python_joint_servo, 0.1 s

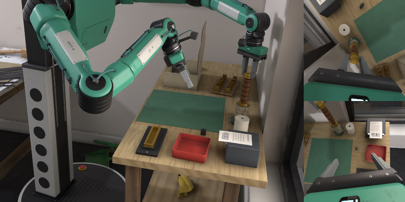R joints 58 30 -62 121 45 -94 -128, 557 -61 234, 46 19 -87, 37 -93 0, 106. L joints 93 18 -102 58 99 -82 96, 754 135 223, -1 0 -100, -83 55 1, 33. Torso joints 711. Base. Camera 867 -1295 716, -31 85 -42, 93 36 4
right.servo_j([1.004, 0.531, -1.088, 2.104, 0.782, -1.638, -2.234])
right.gripper.move(0.106)
left.servo_j([1.620, 0.311, -1.786, 1.017, 1.724, -1.431, 1.677])
left.gripper.move(0.033)
torso.move(0.711)
base.move(0.000, 0.000, 0.000)

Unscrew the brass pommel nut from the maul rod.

left.servo_j([1.606, 0.317, -1.756, 1.021, 1.703, -1.444, 1.346])
left.gripper.move(0.024)
